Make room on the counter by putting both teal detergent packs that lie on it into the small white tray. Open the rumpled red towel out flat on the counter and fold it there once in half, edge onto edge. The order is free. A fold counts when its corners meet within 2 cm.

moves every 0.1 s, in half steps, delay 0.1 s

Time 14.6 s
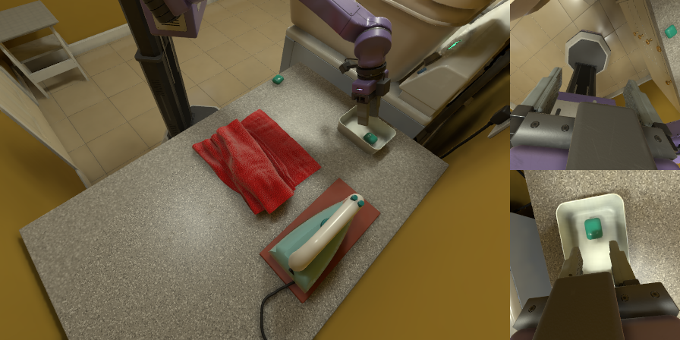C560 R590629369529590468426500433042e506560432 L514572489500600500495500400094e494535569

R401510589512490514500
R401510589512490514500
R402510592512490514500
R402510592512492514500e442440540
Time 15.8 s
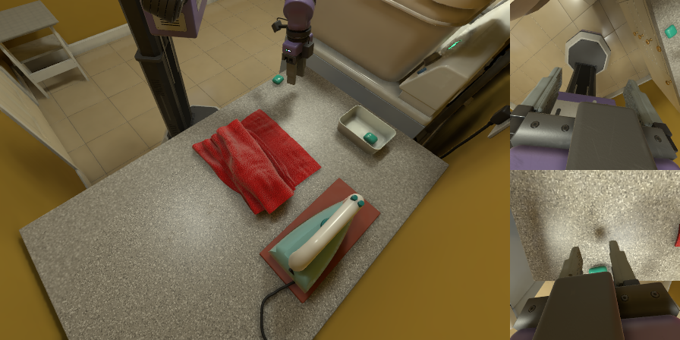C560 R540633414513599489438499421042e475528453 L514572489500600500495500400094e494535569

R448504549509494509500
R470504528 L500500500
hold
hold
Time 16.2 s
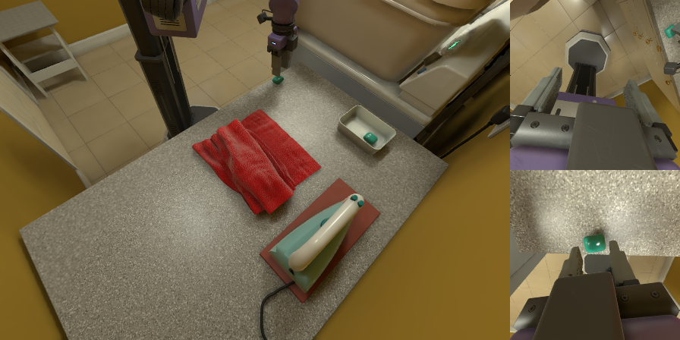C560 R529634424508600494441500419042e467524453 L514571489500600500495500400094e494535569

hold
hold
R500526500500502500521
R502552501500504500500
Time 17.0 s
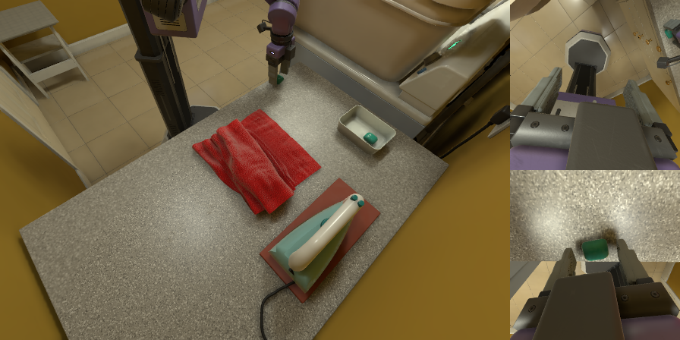C560 R529642424507600495439500421063e474526451 L514571490500600500495500400094e494535569

hold
R499500502
hold
hold
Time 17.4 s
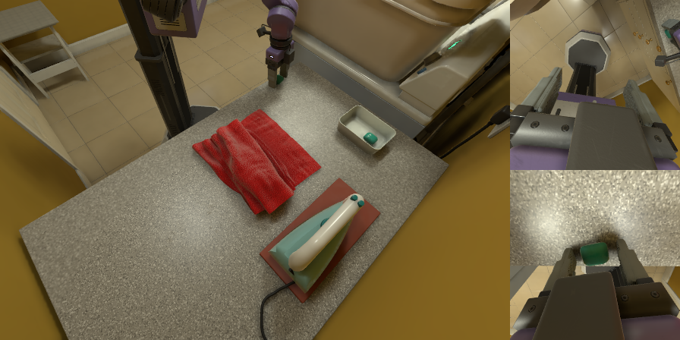C560 R529645424508600494439500421063e475527451 L514571490500600500495500400094e494535569

hold
R500500500500502500497
hold
R500500500500500500497
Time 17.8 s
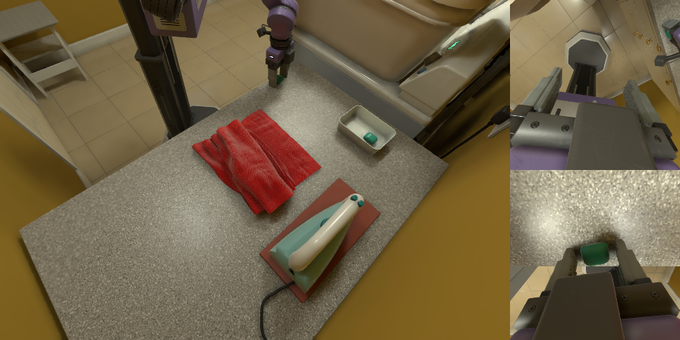C560 R529645424507600494438500421060e475527451 L514571490500600500495500400094e494535569

hold
R500498500500500500497
hold
R500498500500500500497
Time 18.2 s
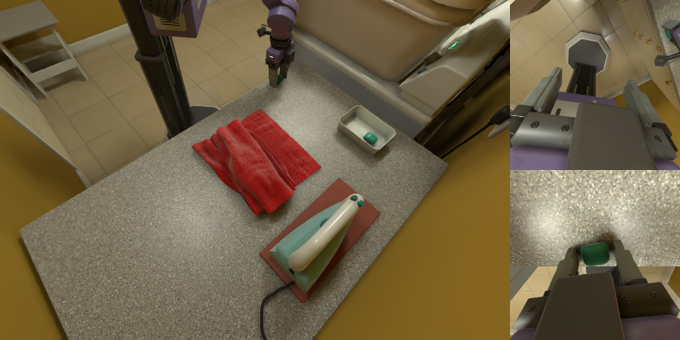C560 R529645424507600494438500421054e475527451 L514571490500600500495500400094e494535569

R500500500
R500500500500500500497
hold
R500500500500500500497
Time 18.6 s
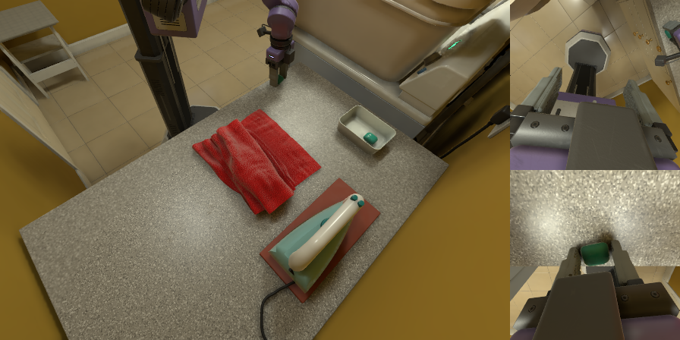C560 R529645424507600494438500421048e475527451 L514571490500600500495500400094e494535569

hold
R500500500500500500497
hold
R500500500500500500497
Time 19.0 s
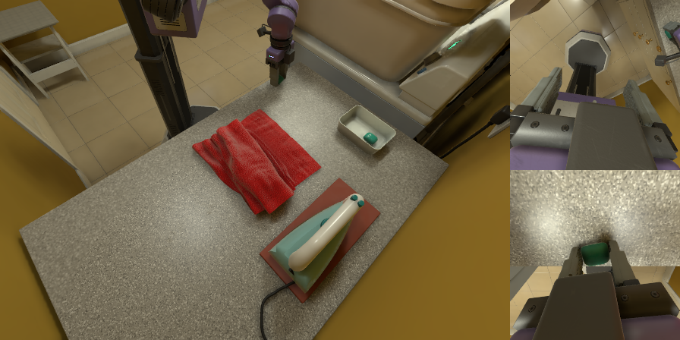C560 R529645424507600494438500421042e475527451 L514571490500600500495500400094e494535569

hold
R499500502500500500497
hold
R500486500500502500497
R500460500498502499500
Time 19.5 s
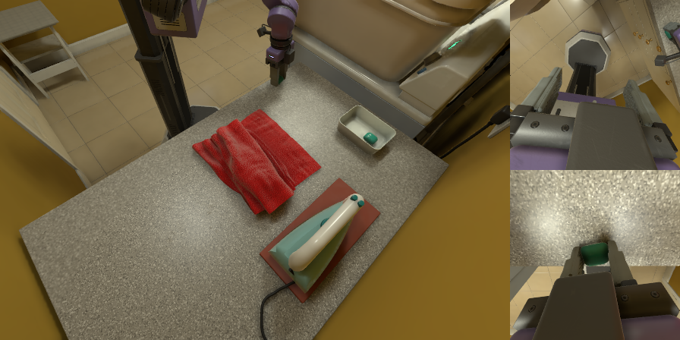C560 R529645424507600494438500421038e475527451 L514571490500600500495500400094e494535569

R505428494495504496500
R511404488495508494500e439474513
R531408471495510494500e461484499
R556434449495510494500
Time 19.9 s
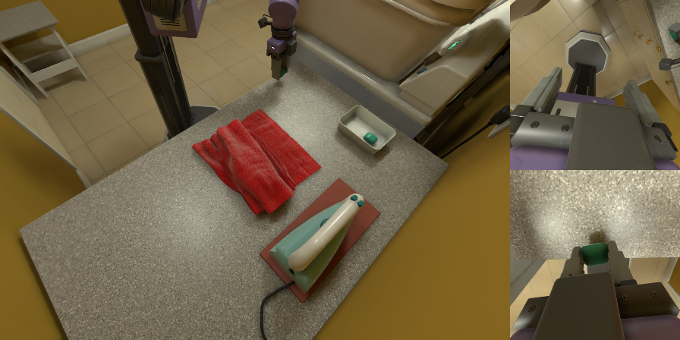C560 R530635423509599492437500423038e469524454 L514572490500600500495500400094e494535569

R580468427495508496500
R594492417495508496500
R598500415495508496500
R595502416495506494500
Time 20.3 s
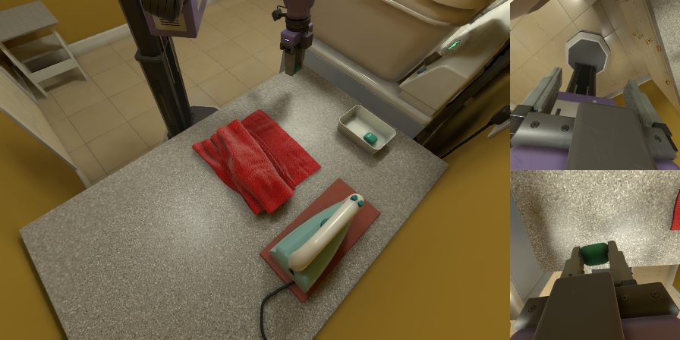C560 R542627413511599489432500426038e473526449 L514571490500600500495500400094e494535569

R592502416495506494500
R592504416495506494500
R594504415495508494500
R594504417495508494500
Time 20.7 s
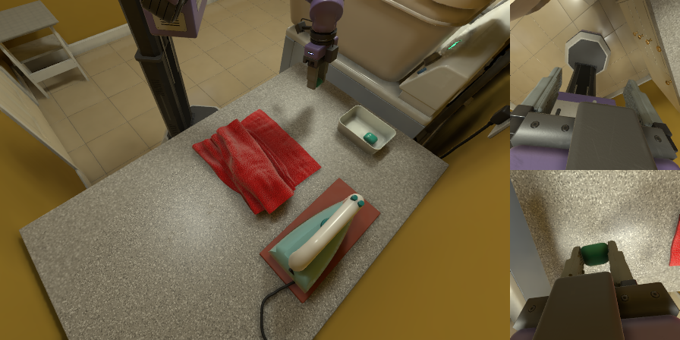C560 R558627399513598486429500429038e485533440 L514571490500600500495500400094e494535569

R585504423495506494500
R572504438496504495500
R550502455496504495500
hold
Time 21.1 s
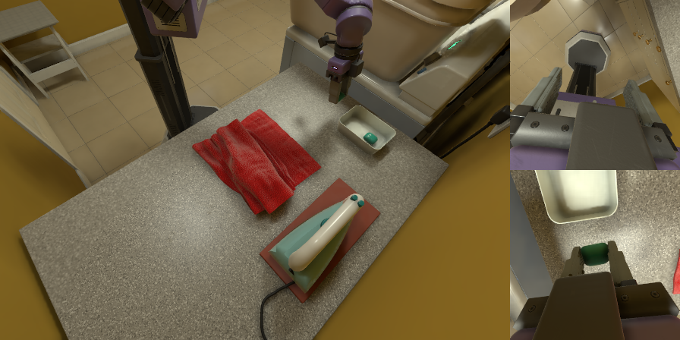C560 R573628385515597483427499432038e495543432 L515572489500600500495500400094e494535569

R510500493
hold
hold
hold
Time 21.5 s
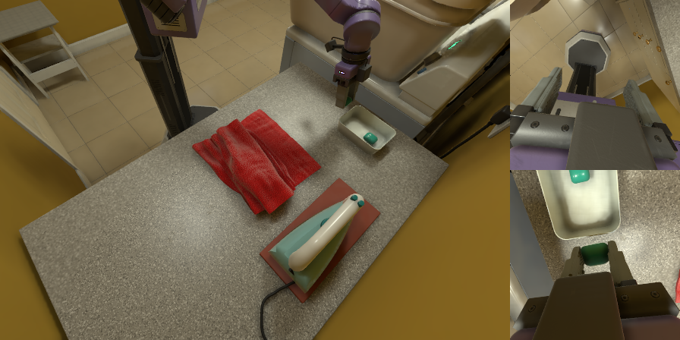C560 R576628382516597482426500433038e497546429 L514571490500600500495500400094e494535569

R524500480
R546504459498502499500
R572518438
R576536432498502499500
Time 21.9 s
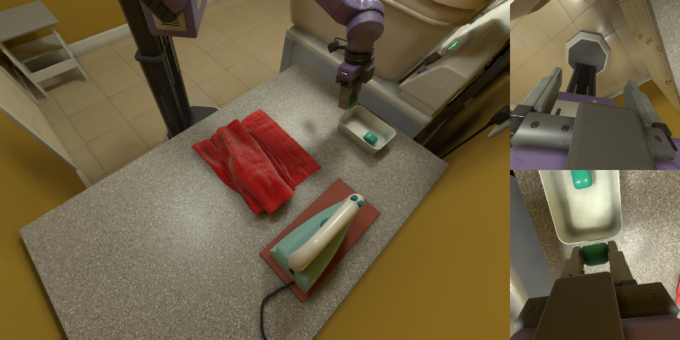C560 R579628380516597482426500433038e499550427 L514571490500600500495500400094e494535569

R559558446498502499500
R533570465
R513568485
R506552495
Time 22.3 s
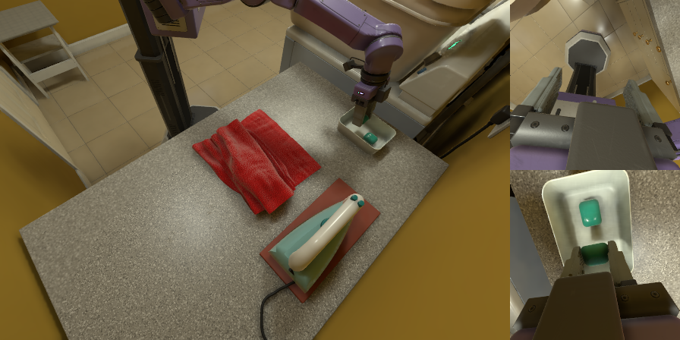C560 R590636370516597481425499434038e506569417 L515572489500600500495500400094e494535569

R503532500
hold
hold
hold
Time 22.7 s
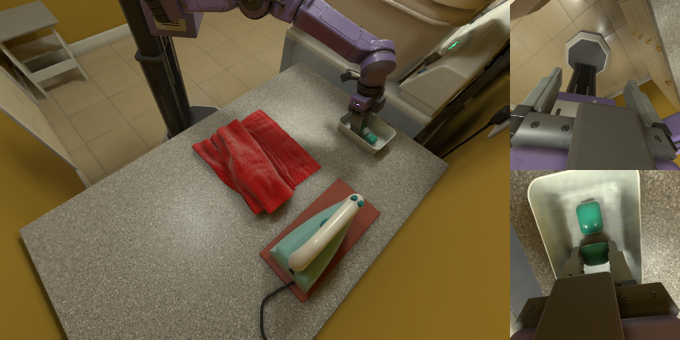C560 R590643369517597481425500434038e507574416 L514571490500600500495500400094e494535569

hold
hold
hold
R500500500500500500511
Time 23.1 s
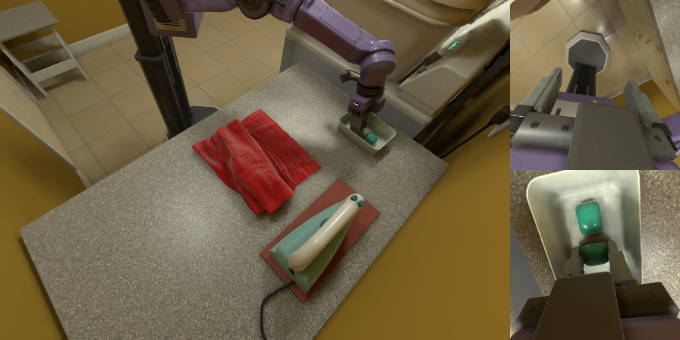C560 R590643369517597481425500434038e507574416 L514571490500600500495500400094e494535569

hold
hold
hold
R499484502
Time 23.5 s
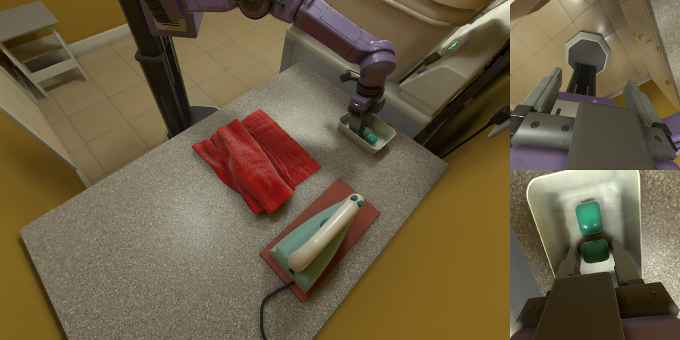C560 R590643369517597481425500434049e507574416 L514571490500600500495500400094e494535569

R498456503
R484424501
R462404498503500502500
R432406488508500506500
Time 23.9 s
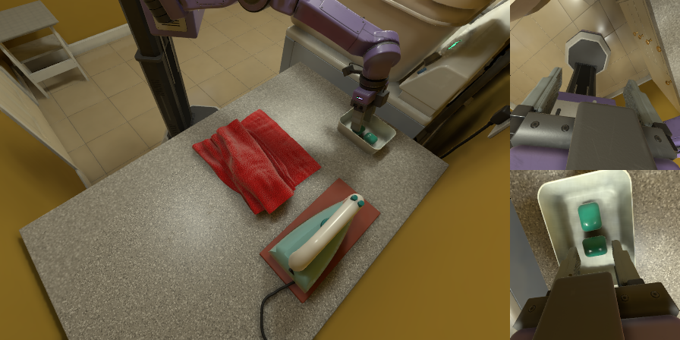C560 R589636369517597480425500434049e506570417 L515572489500600500495500400094e494535569

R404424475512500511500
R385444464515500513500
R377456458515498513500e441420482
R376458457517498514500
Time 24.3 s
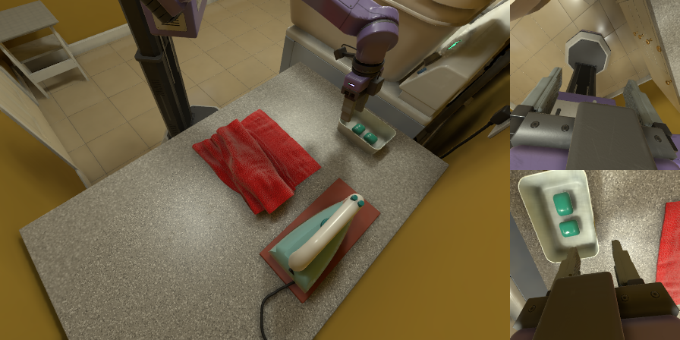C560 R573623365512598487425500434049e498553416 L514571490500600500495500400094e494535569

R374458459516498516500
R374460459514500515500
R374466456514500515500
R376474450512500511500
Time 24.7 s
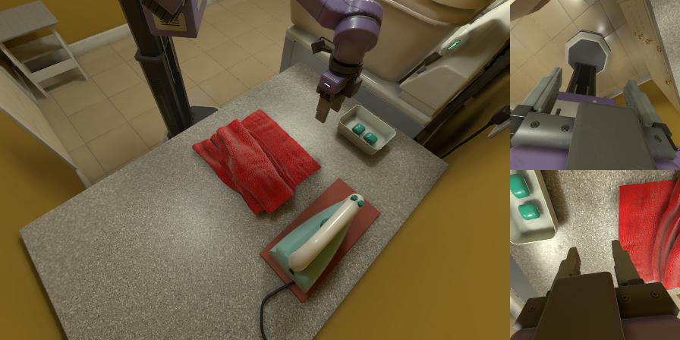C560 R552615358504600496426500433049e488542412 L514572490500600500495500400094e494535569

R376482443
R378490440
R378496437
R379498435
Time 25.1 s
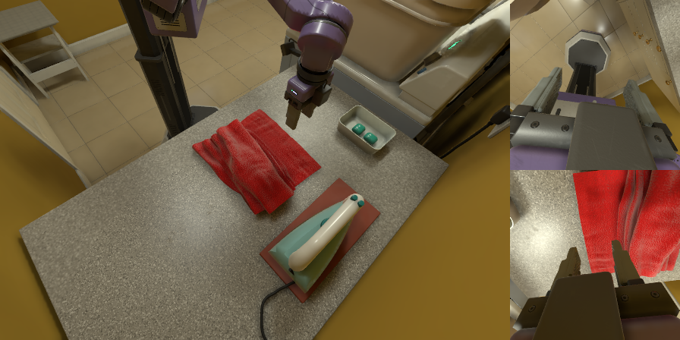C560 R531612349501600500426501433049e476535407 L514571489500600500495500400094e494535569

R380500434
R382500435e464488489
R382502435e487494501
R382500435e506500505
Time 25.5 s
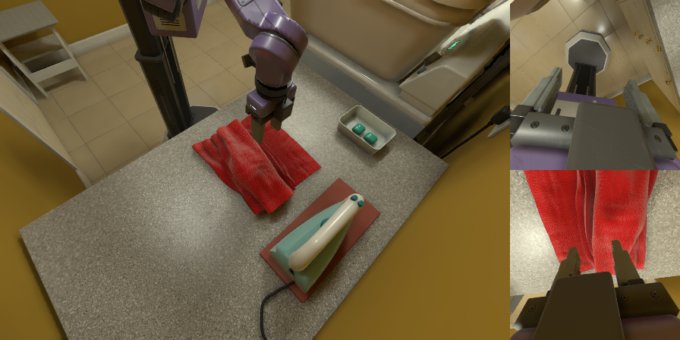C560 R511612337501600500426501433049e466532403 L514571489500600500495500400094e494535569

R384500436e508506496
R384498436e504510488
R384500436e498514479
R392500442e500516476
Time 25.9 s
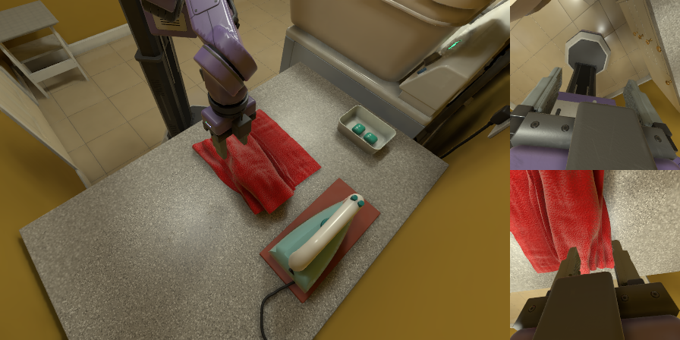C560 R490612326501600500426501433049e466532403 L514572490500600500495500400094e494535569

R407500451e494516474
R437498464
R466500483
hold
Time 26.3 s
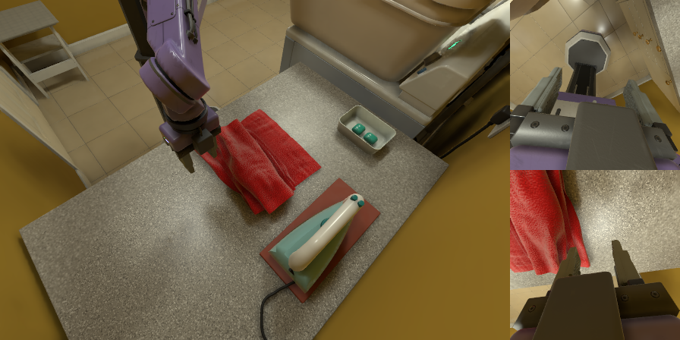C560 R475612318501600500426501433049e465535399 L514571489500600500495500400094e494535569

hold
hold
hold
R513520507504500495497
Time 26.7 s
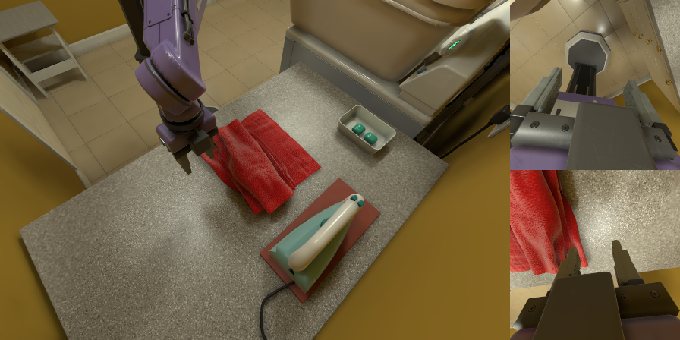C560 R475612318500600500426500433049e464535398 L514571490500600500495500400094e494535569

R527542514510500490497
R543568526514500483500
R552582530520500480500
R555590533521500478500
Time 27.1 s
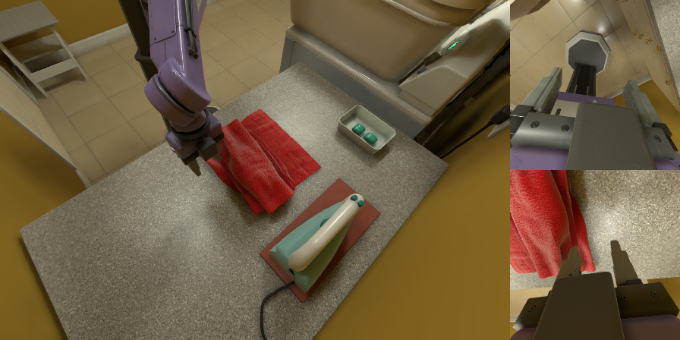C560 R480620320507600505426509433046e464536396 L514571490500600500495500400094e494535569

R551592532521500478500
R538586522514500483500
R522578514
R508562506
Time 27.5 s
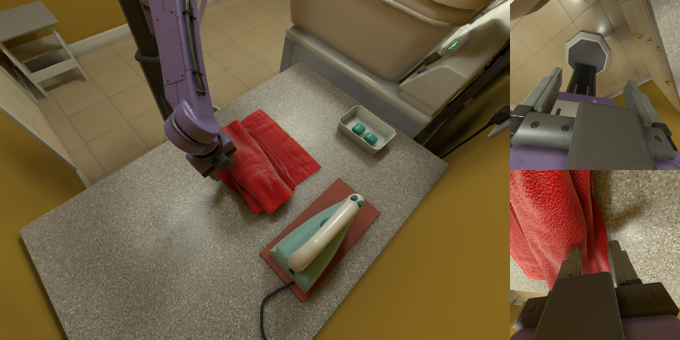C560 R488636325518597517428524435046e462542389 L514571489500600500495500400094e494535569

R503548502
R499530502
hold
hold
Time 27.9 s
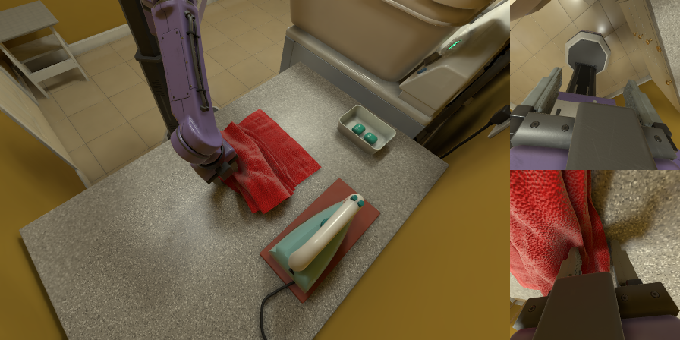C560 R488643326519597517428525435046e462546386 L514571490500600500495500400094e494535569

hold
hold
R498504499499500502492
R498502499
R498502499499500502492
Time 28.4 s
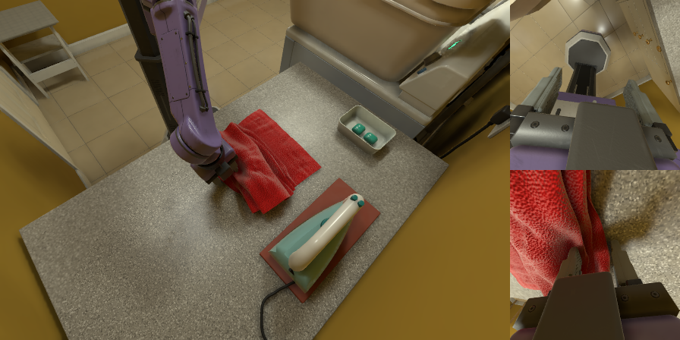C560 R488643326519597517428526435039e462546386 L514571490500600500495500400094e494535569

R494504495498500503500
R473496483491500513492e521494515
R446486469481500523500
R421478456473502530492
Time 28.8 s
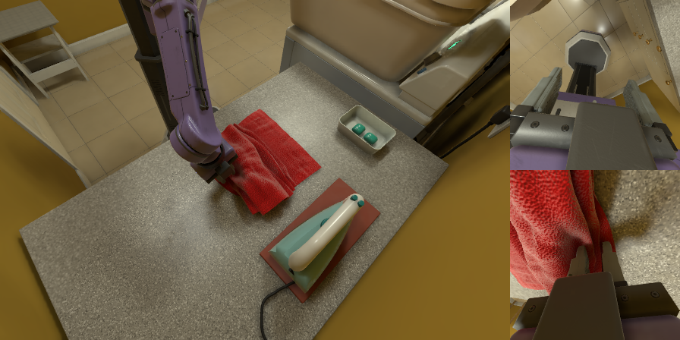C560 R488642325518597516428524435024e463545386 L514571490500600500495500400094e494535569

R409476449473500530500
R402480444481500523493
R402488444
R404496446496500505497
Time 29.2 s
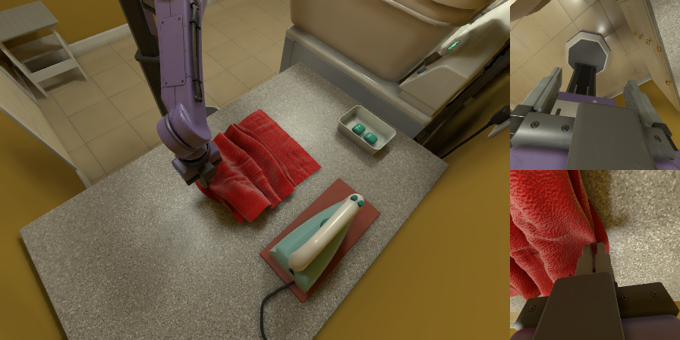C560 R474638317502600502426503433008e466543390 L514572490500600500495500400094e494535569

R405498447
R404500448499500502497e462528463
R406500449e472536463
R406500449e475542462
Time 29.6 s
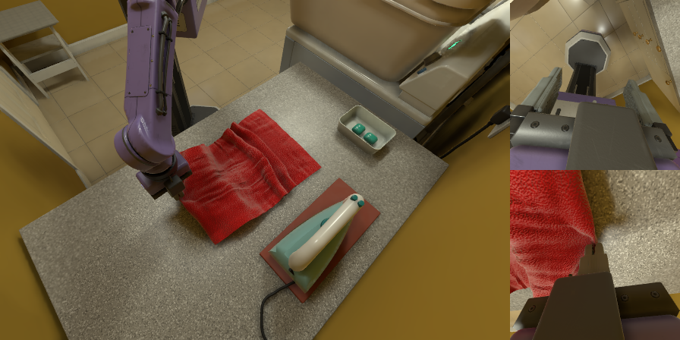C560 R457638308500600500426501433002e459547384 L514571489500600500495500400094e494535569

R407500448e474550461
R405500447e466556458
R406502445497500500500e463562459
R409504442490500500500e461556465
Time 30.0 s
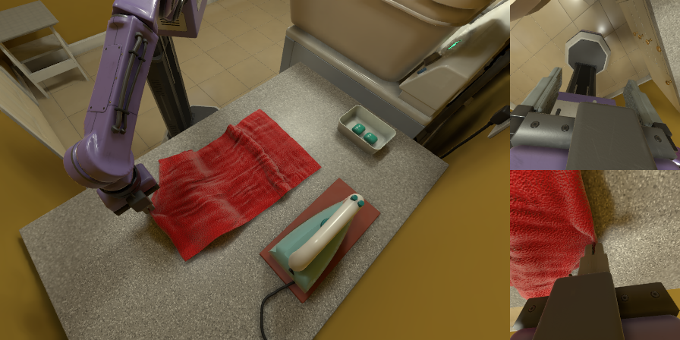C560 R441638299500600501426500433002e454555377 L514572490500600500495500400094e494535569

R411506436480500503500e467550474
R414508431471500506500e475542480
R415506426465500507500e476540482
R417508428463500508500e477538484
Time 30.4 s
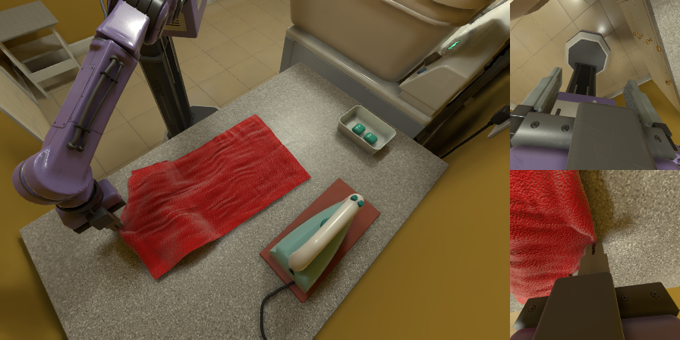C560 R425639288499600492426494433002e448565371 L514571489500600500495500400094e494535569

R421506428464500506500e475540487
R433506439468502507500
R446504451476502505500
R468502469485502504500
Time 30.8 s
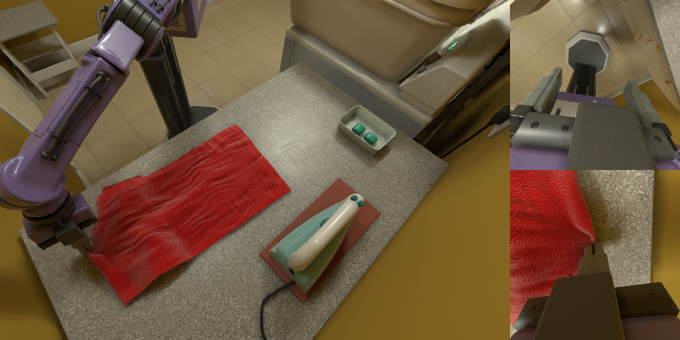C560 R412640276495596473426478436002e443572369 L514571489500600500495500400094e494535569

hold
hold
hold
hold
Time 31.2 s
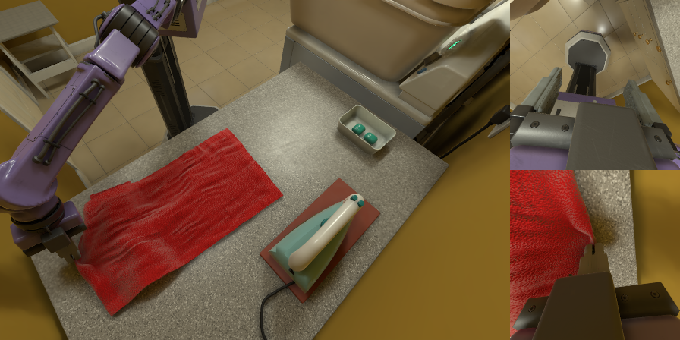C560 R408641272494594467426473438002e441574368 L514571489500600500495500400094e494535569

hold
hold
R500500500500500500537
hold
hold
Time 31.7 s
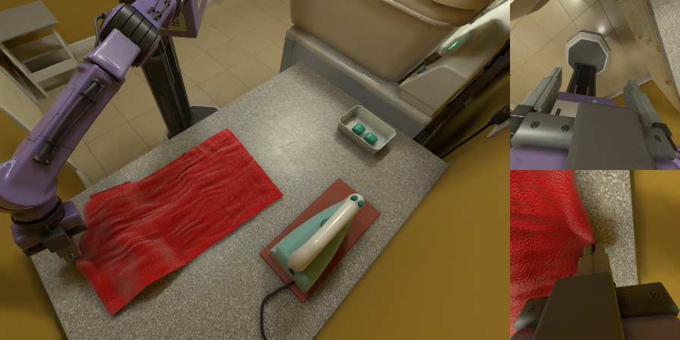C560 R408640273494594467426473438020e441574368 L514571489500600500495500400094e494535569

hold
R499498502
R499478502
R499448502e508484506
R514416508503500500500e517472507
